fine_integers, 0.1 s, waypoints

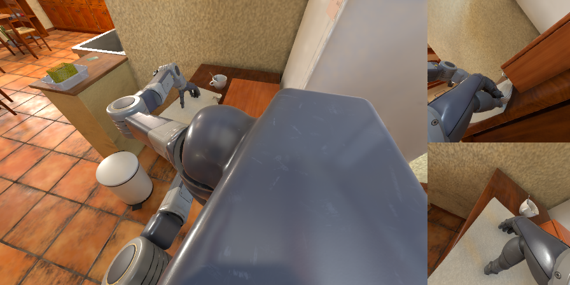R 384 -749 21, 0 0 -100, -17 -98 0, 92, tips 15 -7 124, 21 100 126, 4 100 125, -12 101 122, -28 100 105. L 214 -564 29, 12 -67 -73, -13 72 -68, 0, tips 9 -44 125, 22 -51 126, 6 -55 128, -12 -47 122, -28 -48 110. Camera 54 -79 535, 17 -62 -76, -96 -27 0
38422,-74940,2059,31255,-2723,-69,9219,1458,-701,12425,2103,10017,12558,415,10019,12545,-1241,10109,12189,-2807,10026,10453,21351,-56397,2901,-2549,28590,-11211,0,946,-4370,12472,2177,-5109,12554,607,-5496,12843,-1237,-4729,12197,-2762,-4842,10957

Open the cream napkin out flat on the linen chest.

38452,-74947,1330,31226,-2695,-121,9164,1465,-691,12429,2095,9984,12538,423,9999,12537,-1235,10130,12185,-2798,10003,10464,21390,-56306,2985,-2604,28508,-11252,0,1995,-8287,10425,1872,-3261,11601,465,-3714,11937,-1238,-4727,12199,-2763,-4918,10961
